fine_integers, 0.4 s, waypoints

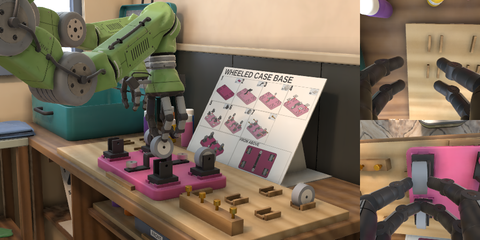R 418 -93 154, 0 -14 -99, 2 99 -14, 15, tips 18 -15 146, 18 16 146, -18 7 143, -18 -6 143. L 607 425 135, 0 0 -100, -1 -100 0, 43, tips 18 30 146, 18 -29 146, -18 -29 146, -18 29 146. Base. Camera -167 -1060 404, 53 83 -19, 84 -54 0
41796,-9283,15378,-256,-31305,2204,1462,1847,-1510,14625,1842,1552,14619,-1842,664,14270,-1842,-558,14268,60683,42495,13498,-31413,154,12,4286,1816,2951,14637,1842,-2935,14640,-1842,-2879,14608,-1842,2857,14626,0,0,0

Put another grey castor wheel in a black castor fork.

41824,-9305,14867,-252,-31301,2200,14,1847,-410,14172,1842,-222,13918,-1842,50,14021,-1842,35,14017,60695,42499,13482,-31410,156,16,4309,1815,2953,14633,1842,-2943,14634,-1842,-2841,14608,-1842,2866,14621,15,-9,-2
